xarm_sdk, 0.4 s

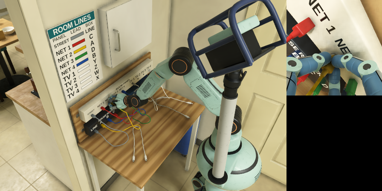R 645 145 212, 87 3 -49, 25 -89 38, 7, tips 0 -14 146, 3 2 145, -14 8 145. Base. Camera -186 913 1200, 46 -61 -64, -80 -60 -1
arm.set_servo_cartesian([644.8, 145.5, 212.2, 142.3, -51.3, 46.6])
arm.set_gripper_position(40)
arm.move_thumb(0.0, -13.8, 146.0)
arm.move_index(3.4, 2.3, 144.6)
arm.move_middle(-13.9, 8.5, 145.2)
base.move(0.0, 0.0, 0.0)

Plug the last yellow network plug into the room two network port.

arm.set_servo_cartesian([635.2, 144.1, 209.0, 140.6, -49.8, 48.0])
arm.set_gripper_position(140)
arm.move_thumb(0.0, -21.3, 146.2)
arm.move_index(17.4, 10.8, 145.6)
arm.move_middle(-21.2, 11.9, 145.5)
